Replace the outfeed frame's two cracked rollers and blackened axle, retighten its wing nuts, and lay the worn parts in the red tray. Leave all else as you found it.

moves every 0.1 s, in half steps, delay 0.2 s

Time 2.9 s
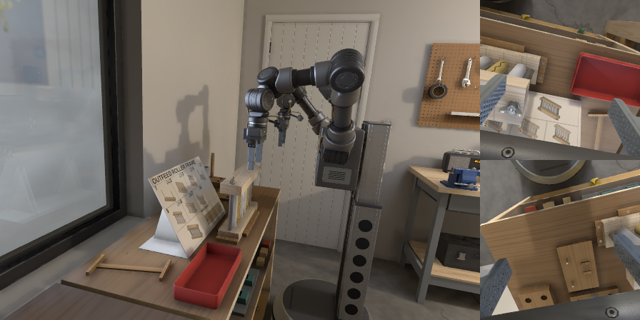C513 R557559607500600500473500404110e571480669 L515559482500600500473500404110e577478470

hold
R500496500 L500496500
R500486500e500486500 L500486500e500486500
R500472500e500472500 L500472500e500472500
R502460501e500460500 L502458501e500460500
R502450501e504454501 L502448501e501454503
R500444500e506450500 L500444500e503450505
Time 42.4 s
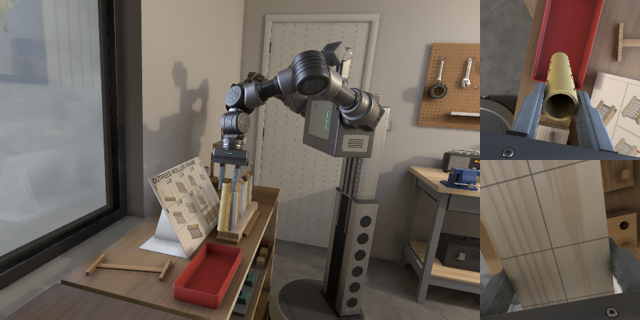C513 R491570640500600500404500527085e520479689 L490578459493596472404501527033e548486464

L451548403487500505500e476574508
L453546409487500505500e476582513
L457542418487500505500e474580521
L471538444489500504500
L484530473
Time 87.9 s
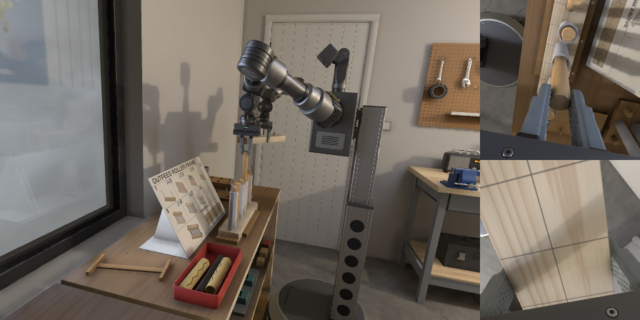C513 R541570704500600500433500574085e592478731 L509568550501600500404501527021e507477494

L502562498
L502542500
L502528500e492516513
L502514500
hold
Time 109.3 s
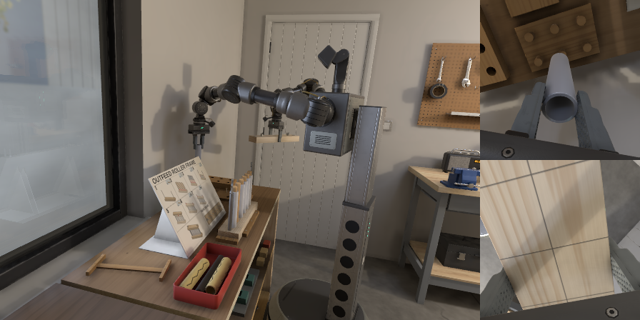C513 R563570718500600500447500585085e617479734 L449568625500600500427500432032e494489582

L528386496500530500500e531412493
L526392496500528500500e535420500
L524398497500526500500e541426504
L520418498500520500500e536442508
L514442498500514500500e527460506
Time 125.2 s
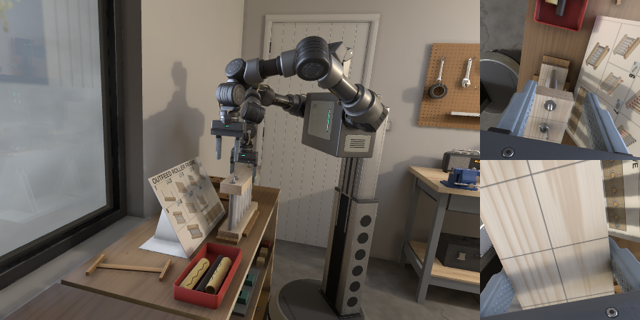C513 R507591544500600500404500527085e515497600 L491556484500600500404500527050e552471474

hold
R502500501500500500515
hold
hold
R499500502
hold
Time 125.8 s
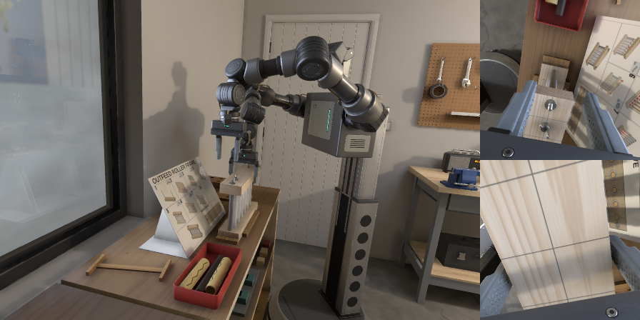C513 R508591544500600500404500527100e515497599 L491555484500600499404500527050e552471474

R500494500
R500484500 L500500500500500500490
R502462501 L502504508
R503442504500500500460e506454510 L506510519
R507438524500500500460e497446530 L513522543
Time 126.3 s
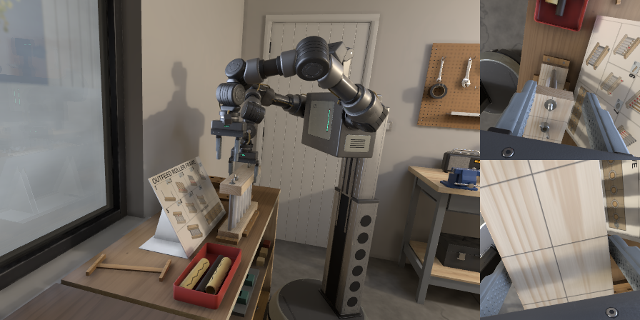C513 R507589544500600500404500527100e515495600 L491556484500600500404500527046e551471474

R515446556500500500460 L519536567
R522462582500500500460 L525546588
R525476593500500500472 L526552600
R524486590 L524552599
R521488579 L524550590
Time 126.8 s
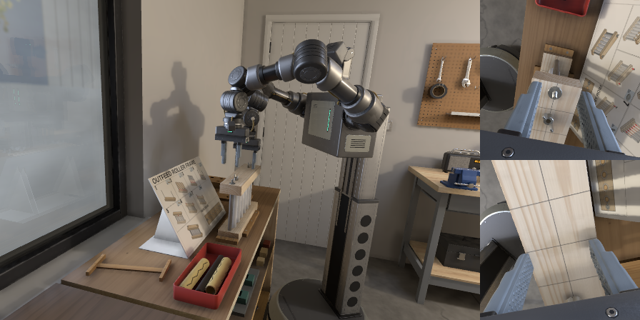C513 R511577555499600500404499527047e511484615 L495564499500600499404500527040e548475475

R518490560 L521540570
R513494539 L516526547
R507498520 L508514523
R503500506501500498500
L500500500
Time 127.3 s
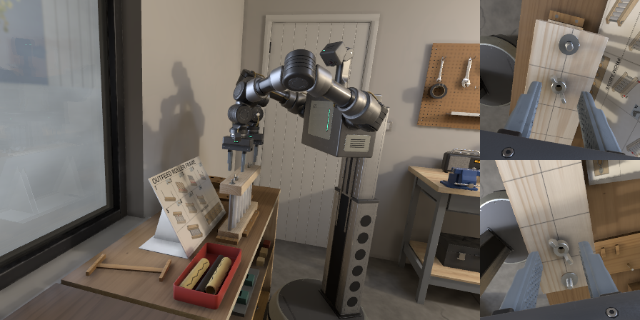C513 R515574571499600500404499527040e508481627 L500574517500600499404500527040e543480480

R500500500
hold
hold
R500506500 L500506500500492500500
R500514500500498500500 L501512498500484500500e500502500
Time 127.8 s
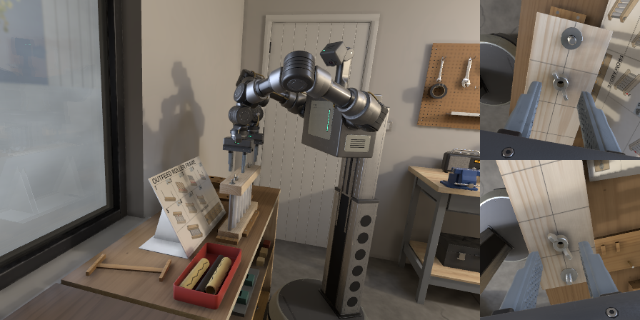C513 R515574571500600500404500527040e508481627 L500574517500600500404500527040e543481480

R498526499 L499520497500476500500e496512498
R498532499500498500500 L499526497500474500500e496520495
R498530499 L498530499500480500500e493524496
R500520500 L500530500
R500510500 L500518500
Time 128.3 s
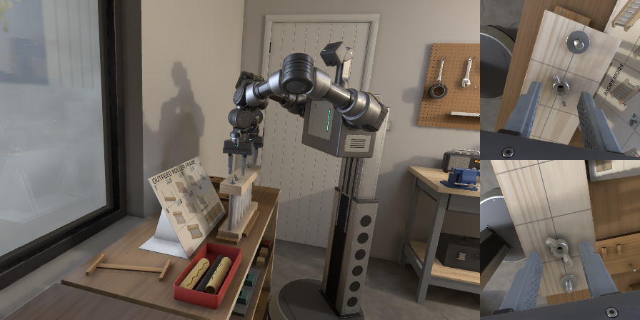C513 R515580571500600500403500526040e507486626 L500579517500600500401500511040e542484480

R502504501
hold
R502498501500500500460 L502500501500500500460
hold
L500500500
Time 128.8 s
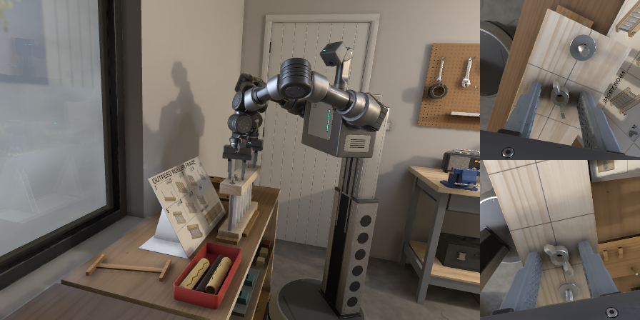C513 R515582571500600500403500526040e507487626 L500582517500600499400500509040e542486480

R500500500
hold
hold
hold
hold
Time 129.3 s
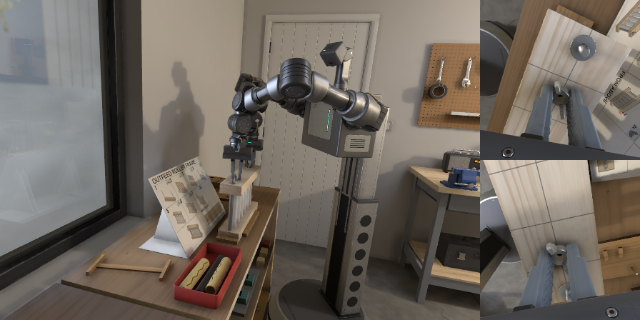C513 R515581571500600500403500526016e507487626 L500582517500600499400500509016e542486480

R500488500 L500486500
R501478503 L499474497
R505472516 L493470483
R511474531 L489476469
R513484543 L486486463
R515494549 L487494466
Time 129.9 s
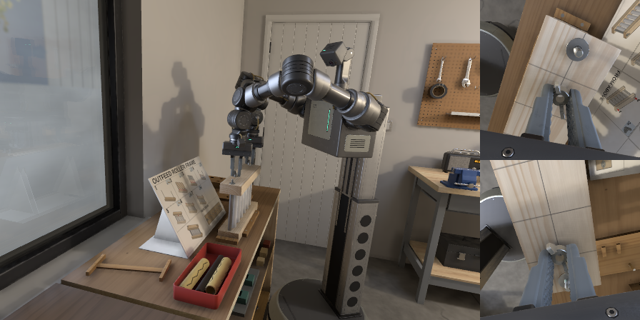C513 R516577574499600500403499526016e507483629 L499577513500600500400500509016e543483478

R514500553 L493500480
R513500552e500490543
R513500543
R511500533
R507498517
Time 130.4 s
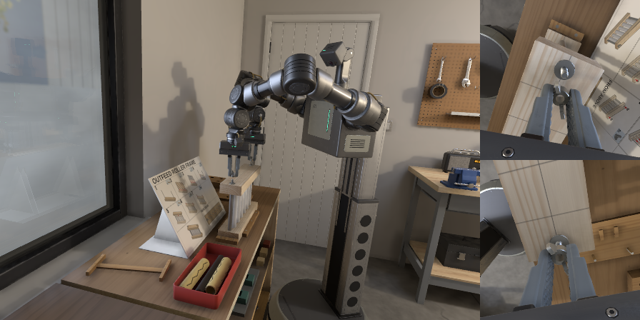C513 R519576586500600500403500526016e507481640 L497576509500600499400500509016e544483477

hold
hold
hold
hold
R498500492 L500500491
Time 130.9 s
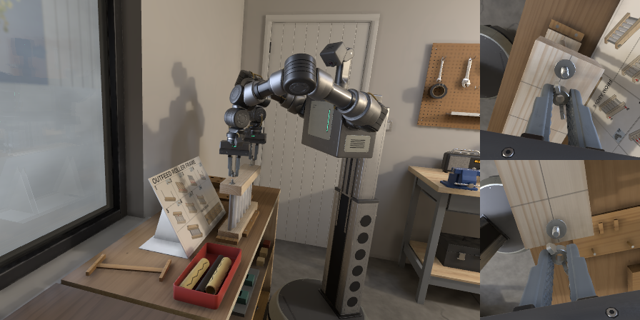C513 R520576588500600500403500526016e507481642 L497576509500600499400500509016e544483477

R494500481 L499500481
R493502476 L498502474
R494504477 L497504476
R496504486 L497504485
R497504496 L500504496
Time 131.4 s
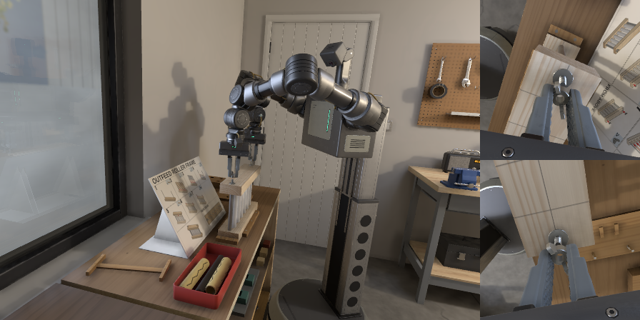C513 R518576584500600500403500526016e507482638 L497577505500600500400500509016e545483475

R499506502 L501506503
R501510503 L501510503
R500512500 L500512500
R500514500 L501514498
L500512500
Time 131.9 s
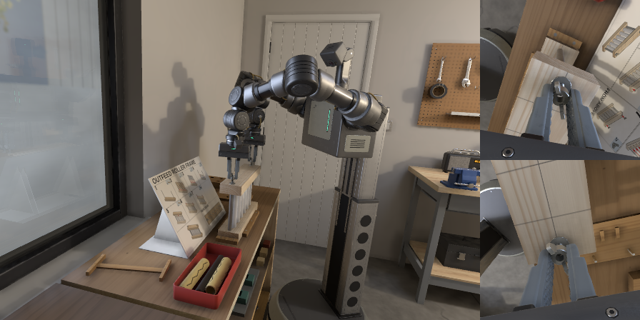C513 R518578584500600500403500526016e506483638 L496578504500600499400500509016e545485475

R500502500
R500500500
L502500501
R500500500
hold
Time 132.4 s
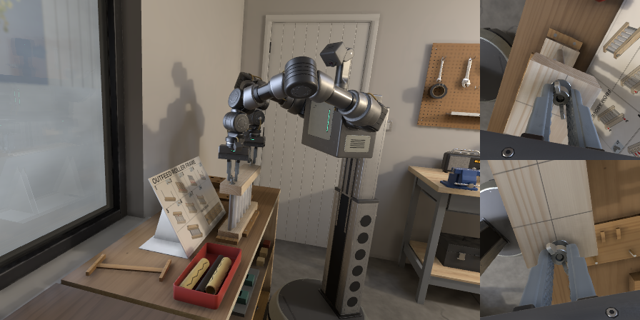C513 R518579584500600500403500526016e506484637 L496579504500600499400500509016e545485475

R500500500500500500532 L500500500502500501532
hold
hold
hold
hold
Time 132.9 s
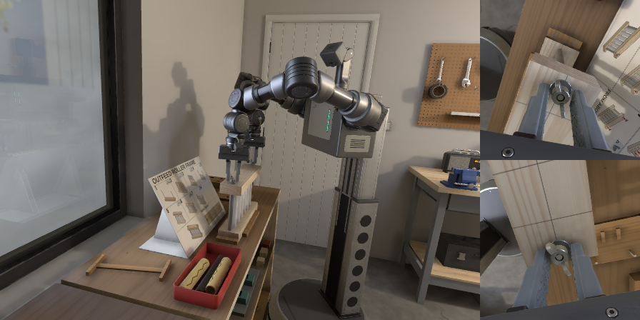C513 R518579584500600500403500526038e506484637 L496580504500600500400500509038e545486474

hold
R498498499 L503498504
R484496487500496500500 L515496515500498500500
R469496477500494500500 L527496526500494500500e504486502
R460498478500492500500 L536498526500492500500e506488497
R459500487500492500500 L540498519500492500500
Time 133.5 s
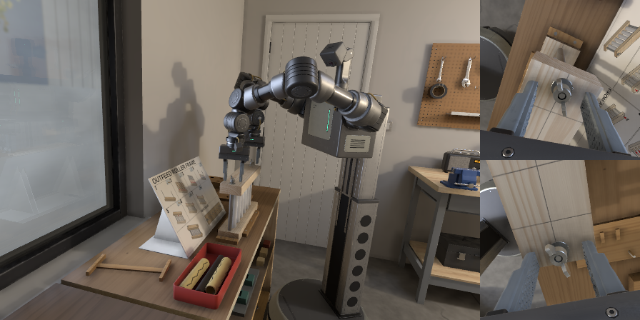C513 R516579582500600500403500524048e506484636 L498579506499600500400499508048e545485474

R461500504499492502500 L539500503500492500500
R466498516499492502500 L537500490500492500500
R479498530499494502500 L525500475499492497500
R493500535500492500500 L513500468499492497500
R505500537502492501500 L502500462500492500500
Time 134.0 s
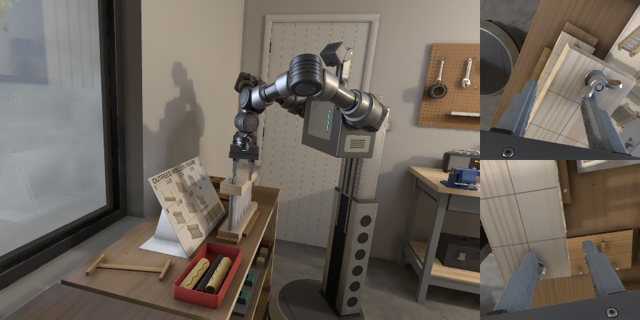C513 R507579582500600500402500517048e506484639 L507579508499600500400499501048e549484469

R511500538502492501500 L496500461500492500500
R527500526500492500500 L480498469500492500500
R536500513500492500500 L469500481498492499500
R538500493500492500500 L462500500498492499500
R532502479501492498500 L464500517500492500500
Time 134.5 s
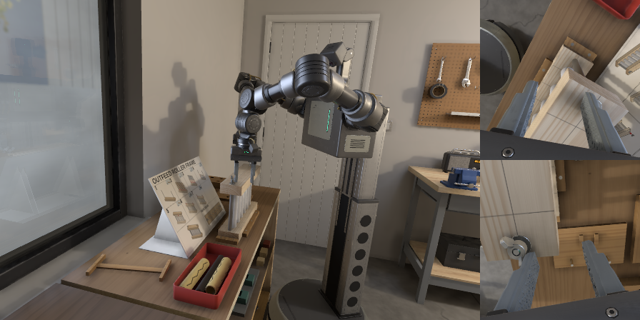C513 R510579589499600500401499511047e506484644 L505579500500600500400500494047e550485466

R521502466501492498500 L472500530501492503500
R508500459500492500500 L486500538501492503500
R499500456498492499500e506496460 L498500542500492500500
R489498458498492499500 L506500544500492500500
R475498471500492500500 L519500536500492500500
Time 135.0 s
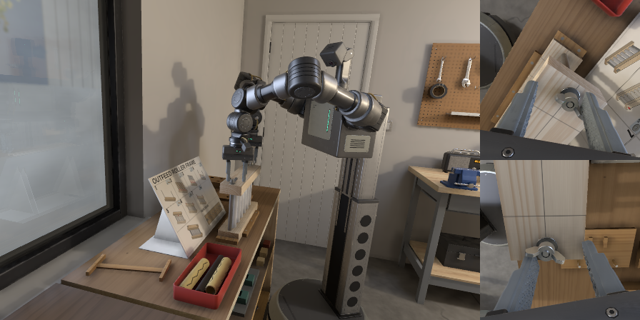C513 R515579583499600501400499504048e506483636 L499579505499600500401499487048e545486473

R465500485500492500500 L531500523500494500500
R463500505499492502500 L538500502500494500500e515490481
R469500520499492502500 L536500488500492500500
R479500530499494502500 L526500473500492500500
R491500534500494500500 L514500469501492498500
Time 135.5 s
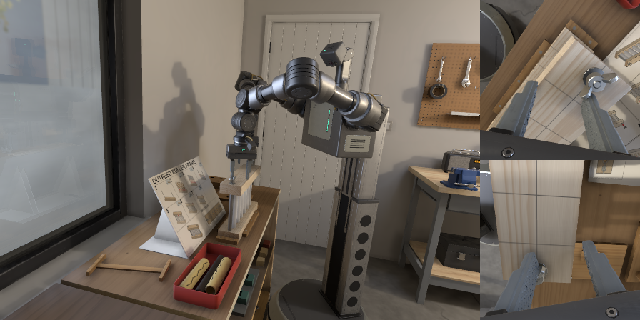C513 R508579579500600500400500497048e506483635 L505579510499600499402499481048e547485471

R502500538500492500500 L504500463501492498500
R511500538500492500500 L496500461500492500500
R526500528500492500500 L482500470500492500500
R536500513502492501500 L467498482500490500500
R538500493503490499500 L463500501498490499500
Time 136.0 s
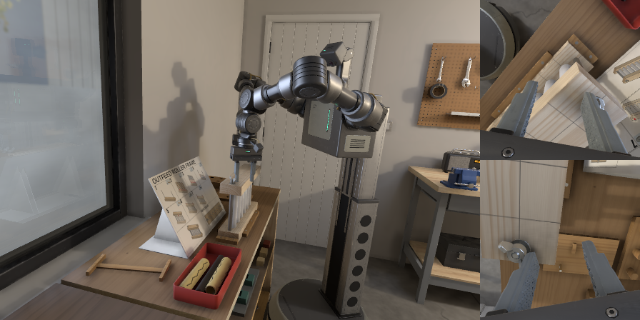C513 R508579587500600500400500491048e506483643 L507580502499600500403499475048e550486466

R531500476501490498500 L464500517497492501500
R522500464498492499500 L472500530499492502500
R512500461498492499500 L482500538501492503500
R502500458500492500500 L492500544501494503500
R491500459500492500500 L502500542500494500500
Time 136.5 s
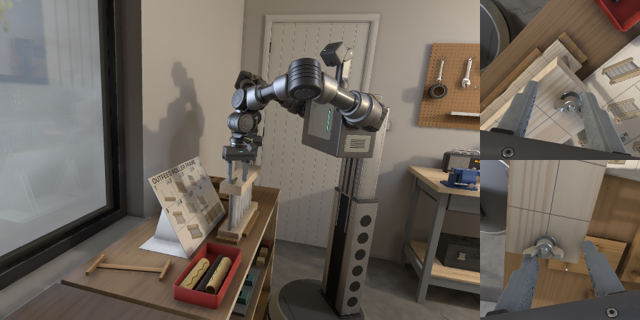C513 R515579583499600500401499484048e506483636 L500580504500600499406500467048e545487472

R476500469500494500500 L519500533500494500500
R464500483497494501500 L532500524503492499500
R463500505497494501500 L537500507503492499500
R470500522499492502500 L534500487501492498500e516496475
R478498532500492500500 L528500474500492500500e519492474
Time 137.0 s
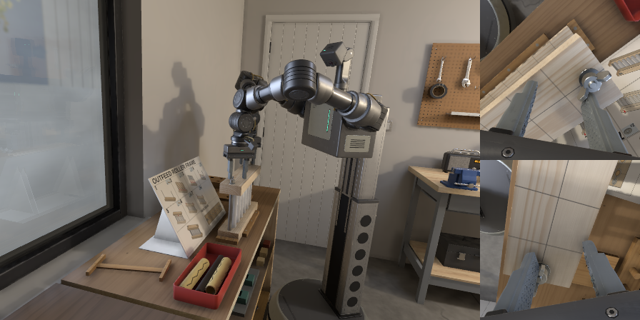C513 R511579576500600500403500477048e507483632 L502580512499600500408499461048e545488473

R488498535500492500500 L519500469500492500500
R498500538500492500500 L508500464498492499500
R512500536500492500500 L496498461498492499500
R528500524500492500500e502490517 L479498471500492500500
R536500513500492500500 L467500482500492500500
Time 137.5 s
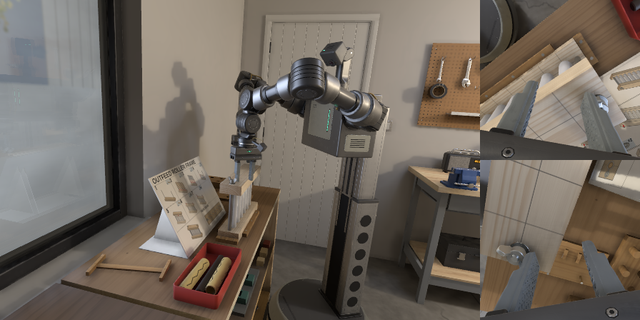C513 R507579584500600500404500470048e506483640 L507580505500600499411499455048e549487467

R538500493502492501500 L462500500500492500500
R533500477501492498500 L465500518500492500500
R525500466501492498500 L470500530499492502500
R518500462500492500500 L477500535499492502500
R503500461500492500500 L490500540501492503500
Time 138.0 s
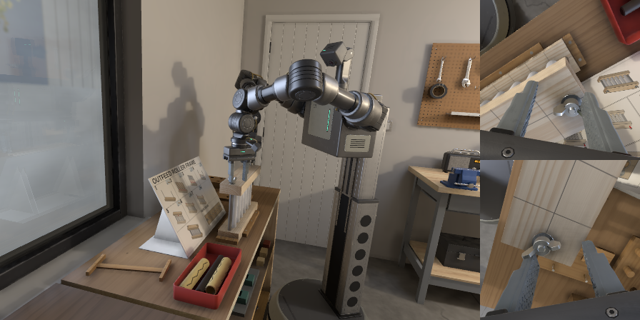C513 R515579584499600500407500464048e507482636 L500580504500600500414500449048e545488472

R490500460500492500500 L503500540500492500500
R475500471500492500500 L521500532500492500500
R464500483500492500500 L533500523500492500500
R464500503497492501500 L537500504500494500500
R469500520499492502500 L534500487501492498500
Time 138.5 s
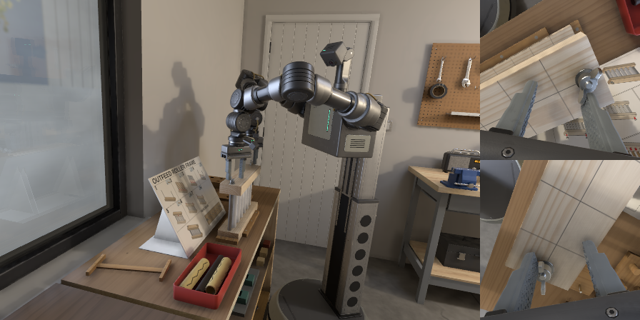C513 R513580575500600501409500458048e508482629 L500580513499600499418499443048e543489475

R477500531499494502500 L527500476501492498500
R484500534500494500500 L522500471500492500500e520494472
R498500538500492500500 L510502465500492500500
R512500536502490501500 L495500463500492500500
R530500525502490501500 L478500470498492499500
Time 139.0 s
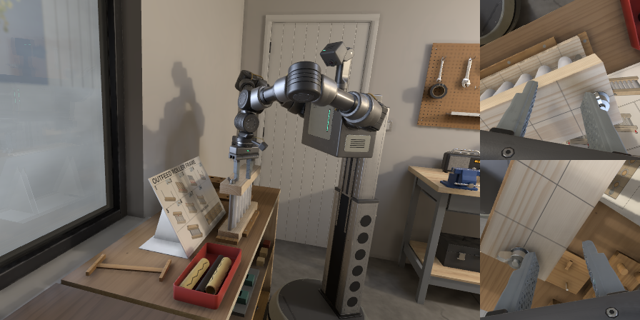C513 R507580581500600500412500452048e507482636 L507580509499600500421499438048e548488468

R536500513500492500500 L467500482498492499500
R537500495500492500500 L462500500500490500500
R532500479501492498500 L464498517500492500500
R527500467501492498500e508494459 L467498528499492502500
R523500465500494500500 L472500530499494502500
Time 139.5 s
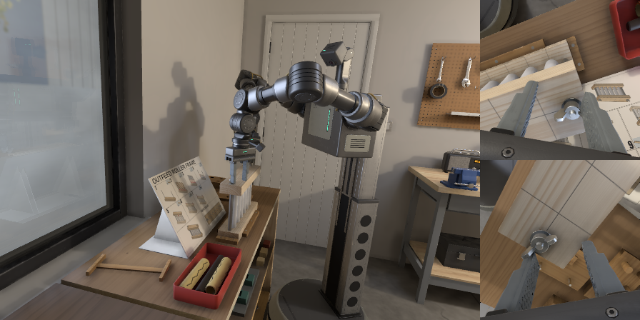C513 R514580584499600500416499446048e507481636 L501580505500600500426500432048e546489471

R521502477500496500500 L479502518
R515502497500498500488 L486504501500498500488
R505504521 L497504480
R496504532 L509504471
R495502527 L511502476
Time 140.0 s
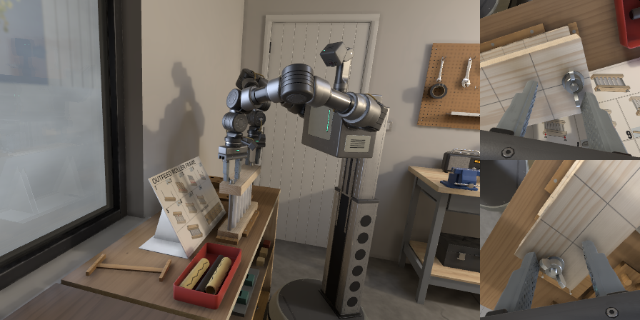C513 R519580579499600500418500442048e508481632 L495580508500600499429500429048e543491475

L506500489
hold
R500500500
hold
hold
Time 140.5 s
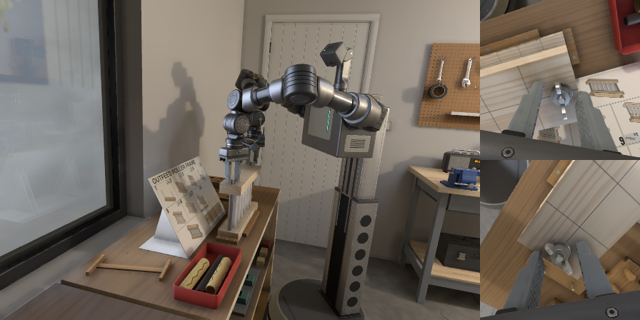C513 R518580583499600500418500442036e507481635 L496581504500600499429500430036e544491472

hold
R502502501500502500500 L500500500500502500500
R502502501500506500500 L500500500500504500500
R502502501500508500500 L498502499500506500500
R500502500500506500500
R500502500500504500500
L500500500500502500500
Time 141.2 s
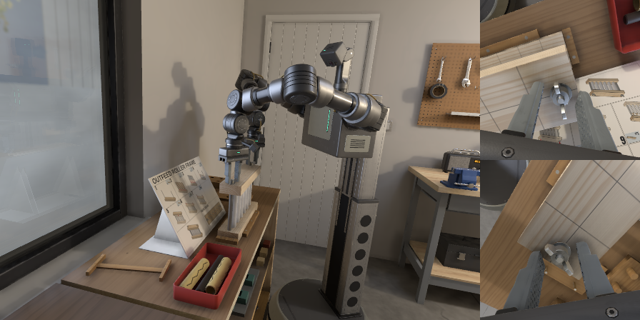C513 R518581583499600500416500445036e507481635 L496581504500600499427500432036e544491473

hold
R500498500500500500464 L500500500500500500464
hold
R500500500
hold
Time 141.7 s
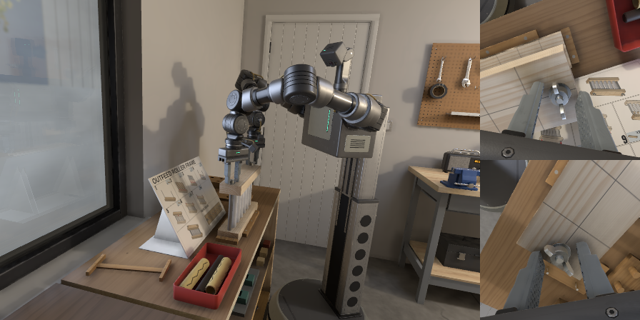C513 R518581583499600500415500447036e507481635 L496581504500600499427500432036e544491473

hold
R500500500
R500500500500504500500 L500498500500504500500
R500500500498524499500 L500498500500524500500
R500500500498544499500 L500498500500546500500e503484504
